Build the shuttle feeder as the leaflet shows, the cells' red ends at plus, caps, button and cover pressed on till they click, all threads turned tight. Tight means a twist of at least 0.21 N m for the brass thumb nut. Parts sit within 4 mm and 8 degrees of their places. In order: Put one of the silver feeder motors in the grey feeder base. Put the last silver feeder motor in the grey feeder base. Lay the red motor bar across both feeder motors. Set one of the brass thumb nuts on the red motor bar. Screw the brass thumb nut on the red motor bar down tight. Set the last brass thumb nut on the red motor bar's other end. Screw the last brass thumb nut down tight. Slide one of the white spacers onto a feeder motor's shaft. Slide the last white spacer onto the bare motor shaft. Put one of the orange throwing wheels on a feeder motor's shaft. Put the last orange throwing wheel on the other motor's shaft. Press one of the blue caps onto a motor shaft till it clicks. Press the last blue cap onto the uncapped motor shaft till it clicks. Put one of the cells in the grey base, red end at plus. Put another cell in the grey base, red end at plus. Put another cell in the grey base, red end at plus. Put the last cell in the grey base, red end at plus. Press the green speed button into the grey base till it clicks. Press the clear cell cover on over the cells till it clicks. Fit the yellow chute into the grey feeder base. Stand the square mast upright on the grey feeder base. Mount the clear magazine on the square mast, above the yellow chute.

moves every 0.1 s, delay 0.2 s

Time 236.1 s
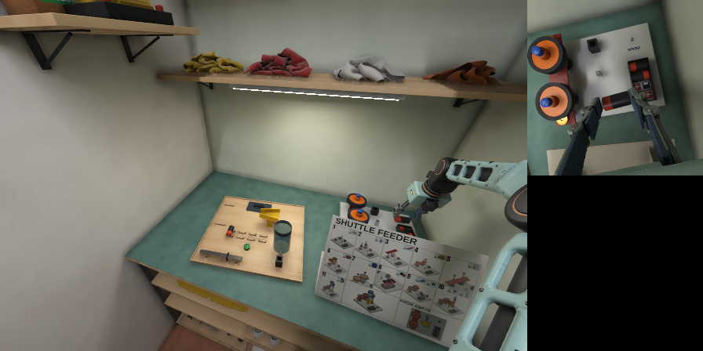C534 R643642386510594531596500471049e596546292

R522538499
R511531499
R504521500
R500509500
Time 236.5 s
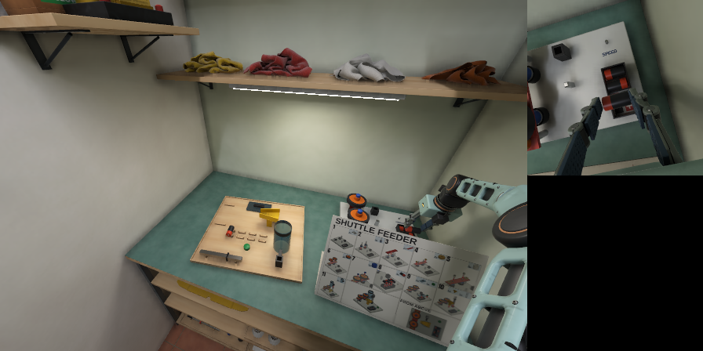C534 R657657385511594532594500467049e604560295

R499502500
hold
hold
R500506501
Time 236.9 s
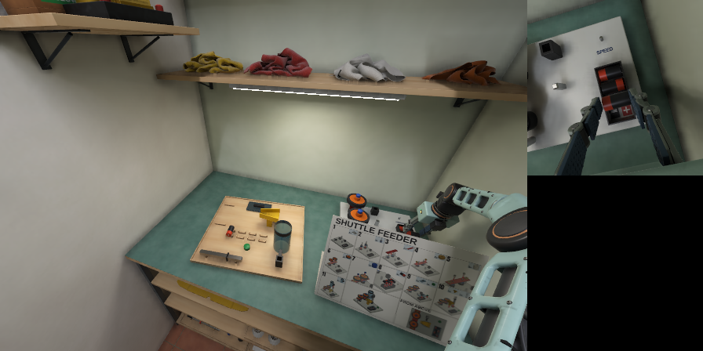C534 R658662385512594532594500467049e605563295

R500511502
R500511502
R500506500
R500504499
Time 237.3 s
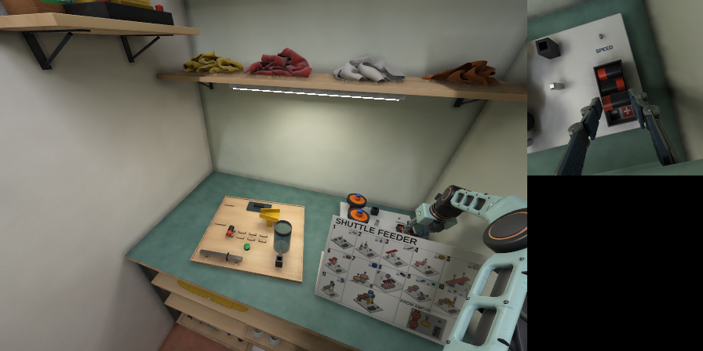C534 R658666385511594532594500467049e605565296

R501504500
hold
hold
hold
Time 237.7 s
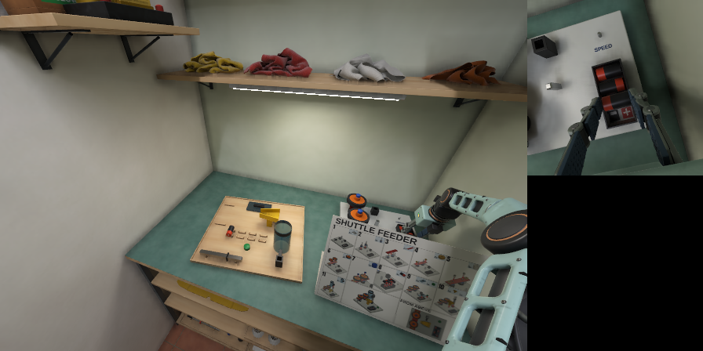C534 R659668385512594532594500467049e605566296

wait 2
R500504500
R499508500
R499509500
R500506500500500500510
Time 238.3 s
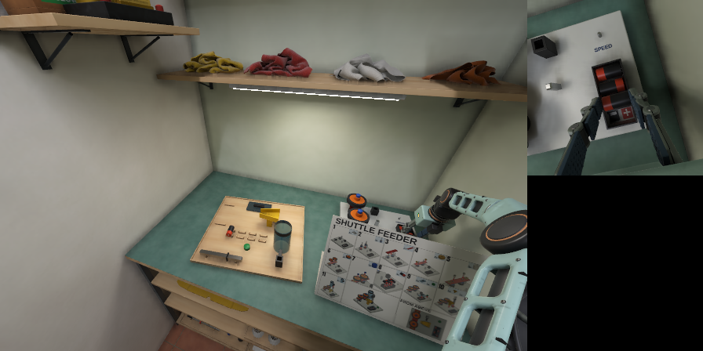C534 R659668386512594532594500467049e605566297

R500503500500500500507
hold
hold
hold
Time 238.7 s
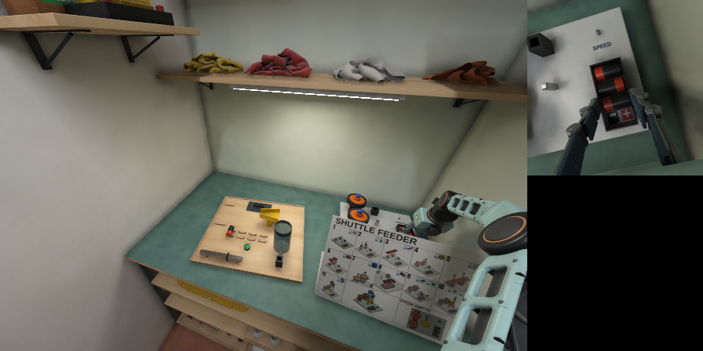C534 R659670386512594532594499467053e606568297

hold
R499494499
R497485500
R491471501e496480494
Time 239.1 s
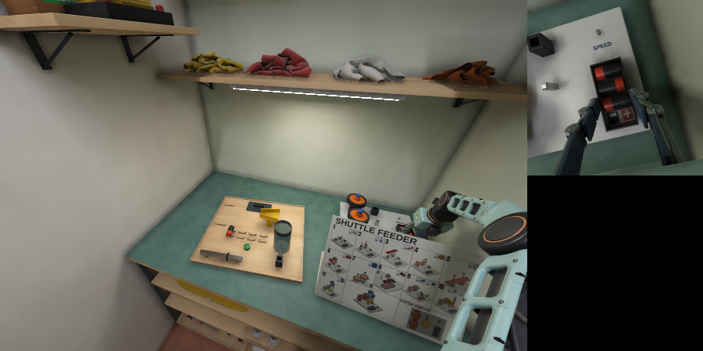C534 R659670386512594532594500467056e606568297

R482462502
R470463502499502500500
R459469503498505501500
R452475504497507502500
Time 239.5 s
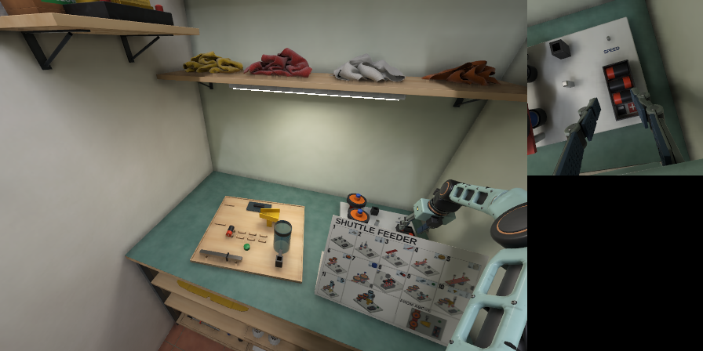C534 R653657386512594532594499467056e603559295

R450481503496509502500
R448486504496510502500
R447489504496511502500
R446491504496512502500
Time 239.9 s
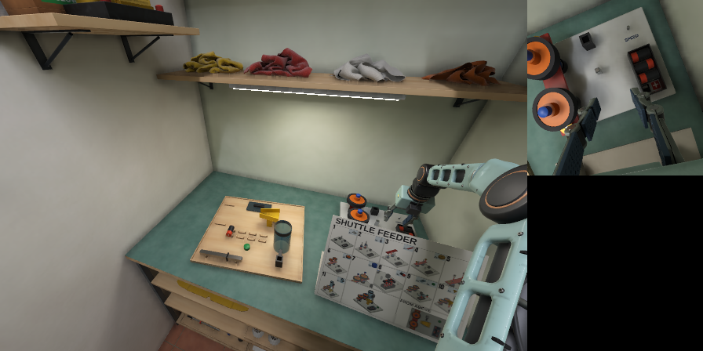C534 R632647388514595527590500456056e591544296

R446493504495512503503
R447495504495513503500
R446495504496514503500
R445496504496514504500
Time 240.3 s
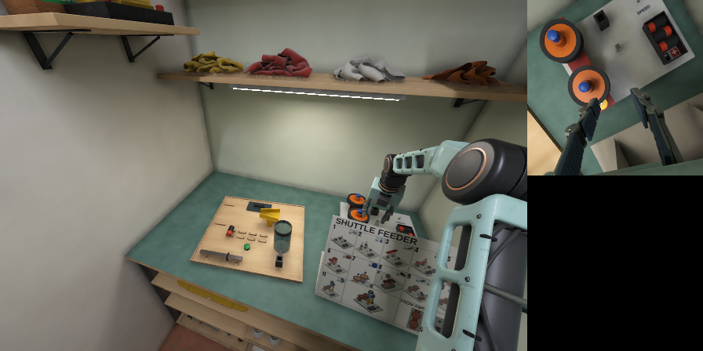C534 R609644390514597519580500440058e576537301

R447497503496513504500e478500509
R446498504496514504500e479501509
R445497504496515505504
R445498504497515505500
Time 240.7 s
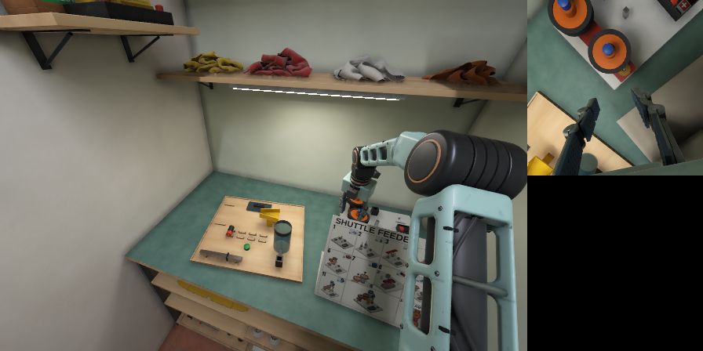C534 R585642391513599510566499425059e563535305

R445500504497515505500
R445500504497515505500
R446501504497514505500
R446501504498514505500
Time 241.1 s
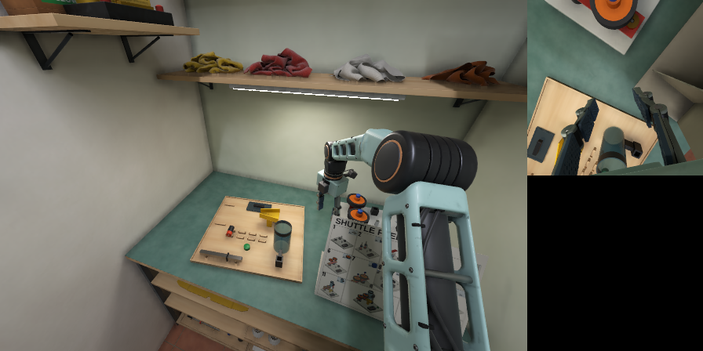C534 R561641393507600503546499411063e553536310

R446501504499514506503
R445502504499515506500
R446502504499514505500
R445503504499513505500
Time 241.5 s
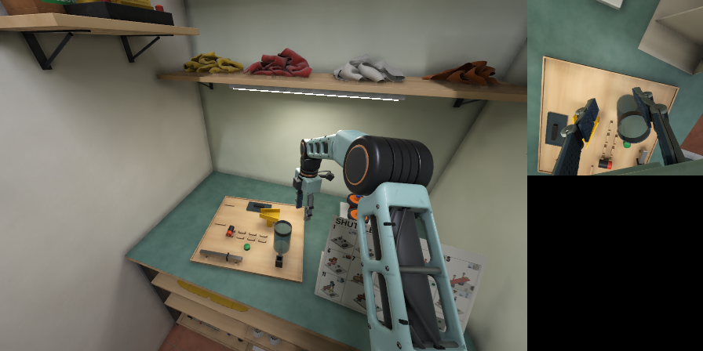C534 R537642395500600500526500403065e544539313

R445504504499513506500
R448504505500513505500
R446505504500512505500
R445506504501511505500
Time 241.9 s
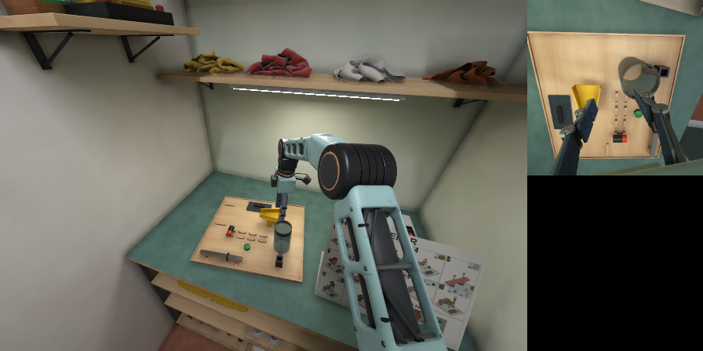C534 R514643397493600499506499400066e535543316

R447508504501511504500
R448510504501510504500
R446513505501509504500e479519506
R448518505501506503500
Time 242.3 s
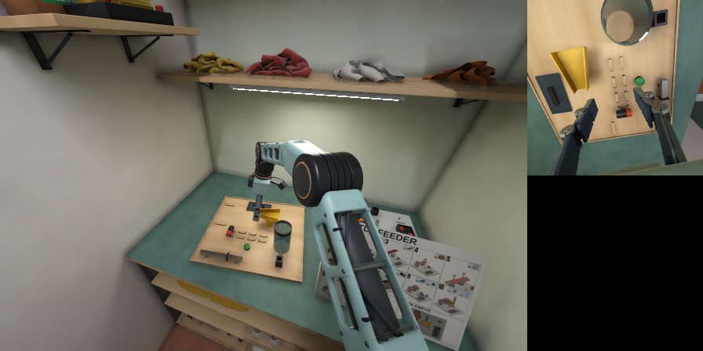C534 R490646399487599501488500401066e524548318

R452523504501503502500
R461529503
R472533502
R485528501
